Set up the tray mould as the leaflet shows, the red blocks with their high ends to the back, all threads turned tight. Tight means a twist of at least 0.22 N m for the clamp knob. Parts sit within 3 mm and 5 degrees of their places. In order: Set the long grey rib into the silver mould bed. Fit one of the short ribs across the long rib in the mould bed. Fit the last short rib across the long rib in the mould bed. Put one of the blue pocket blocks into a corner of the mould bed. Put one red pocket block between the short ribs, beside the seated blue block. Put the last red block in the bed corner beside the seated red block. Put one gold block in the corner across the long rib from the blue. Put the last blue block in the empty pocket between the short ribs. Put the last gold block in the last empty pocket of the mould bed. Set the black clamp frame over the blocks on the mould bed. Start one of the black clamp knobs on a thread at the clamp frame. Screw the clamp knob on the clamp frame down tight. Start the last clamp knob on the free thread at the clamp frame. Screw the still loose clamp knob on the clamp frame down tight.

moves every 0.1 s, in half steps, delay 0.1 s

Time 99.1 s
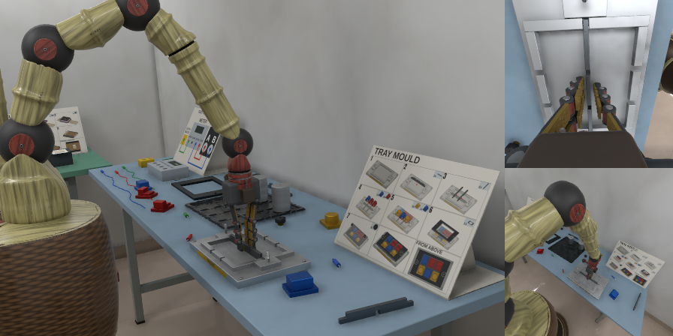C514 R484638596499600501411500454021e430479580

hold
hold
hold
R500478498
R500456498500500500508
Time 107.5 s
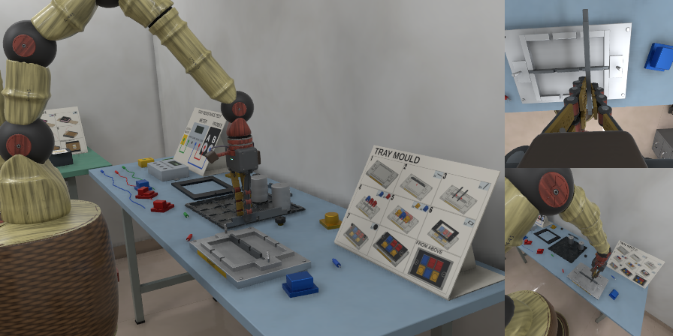C514 R484614585500600500545500411007e416466571

R438544577
R459556551
R480556528
R492548508
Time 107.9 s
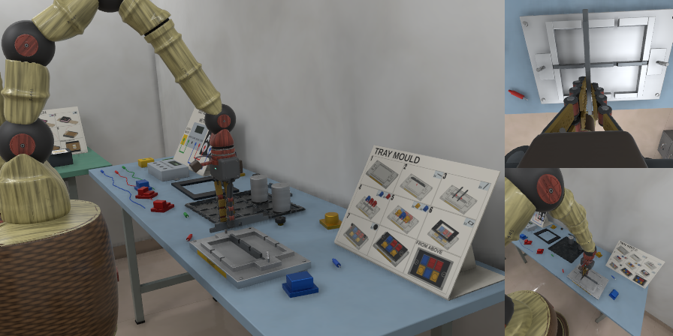C514 R473624599499600499546500411007e415468580

R498530500
R497514497
hold
hold
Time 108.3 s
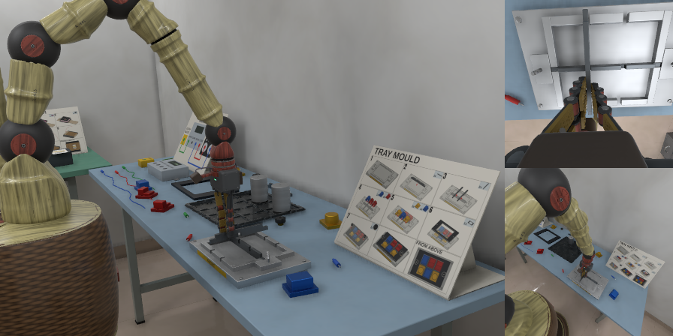C514 R473631599499600500546501411007e419472582

hold
hold
hold
R501496498
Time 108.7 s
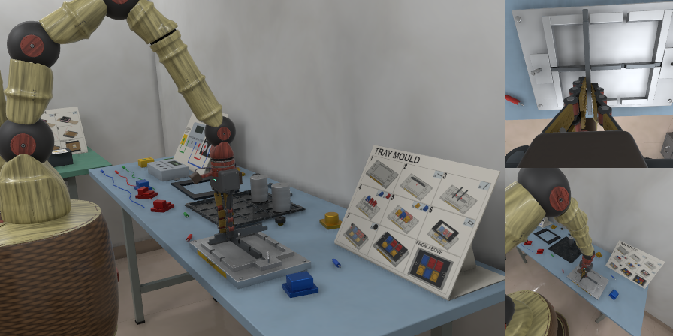C514 R473631599499600500546501411007e420472582

R501496496
hold
hold
hold
hold
